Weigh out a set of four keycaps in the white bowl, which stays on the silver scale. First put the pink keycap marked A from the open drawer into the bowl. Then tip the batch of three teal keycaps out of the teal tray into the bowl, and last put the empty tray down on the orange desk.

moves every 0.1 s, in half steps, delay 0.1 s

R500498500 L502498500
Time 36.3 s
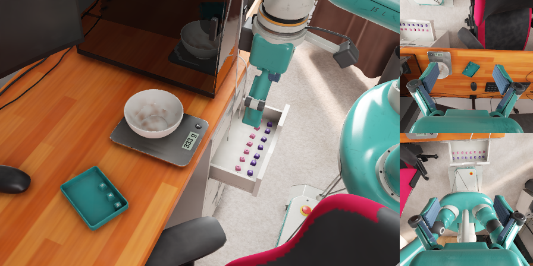C549 R565611468500600500538500592096e626589478 L532616366500600500462500407096e598586361

L503506507500502500500
L503520515500506500493
L507540530500512500500
L510560544500518500488
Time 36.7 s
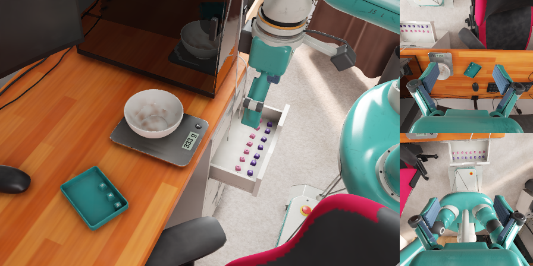C549 R565611468500600500538500592096e626589478 L533623371500600499456500410089e600586361

L513574555500522500500
L514582559500522500494
L514584561502522500500
L514584561502524500494
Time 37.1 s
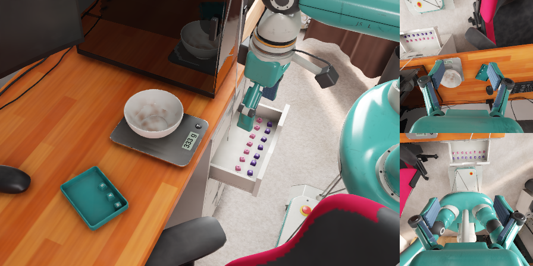C549 R565611468500600500538500592096e626589478 L535642384500600499442500419077e604584361

L514584561502524500500
L514584559500524500494
L514582559500524500500
L514582561502524500494
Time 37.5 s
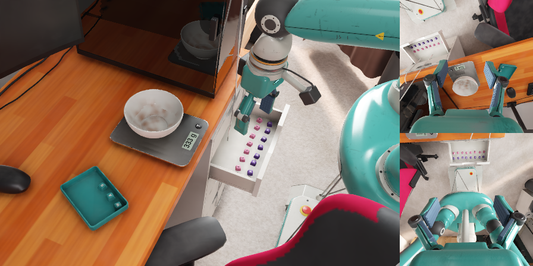C549 R565611468500600500538500592096e626589478 L538658395500600499429499429067e600585364

L514584561502524500500
L514584561502524500494
L514582561502524500500
L514582561502524500494
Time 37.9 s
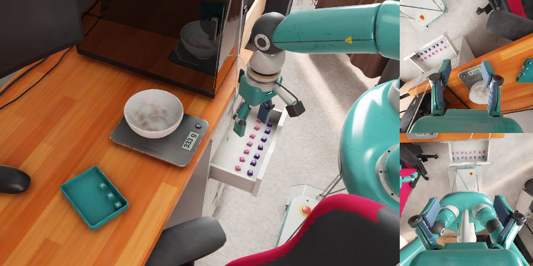C549 R565611468500600500538500592096e626589478 L541677409500600500418500443057e593587370

L514584559500524502500
L514584559500524502494
L514584561502522500500
L512584561502522500495
